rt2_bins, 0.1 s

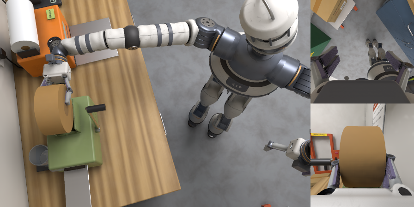R 541 -511 1176, 78 58 23, 60 -80 1, 70. L 329 220 1145, 0 0 -100, 0 -100 0, 120. Camera 613 -91 1990, -27 -15 -95, -50 87 0

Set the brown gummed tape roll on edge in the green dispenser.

0 128 128 126 127 130 128 128 128 128 128 128 128 128 0
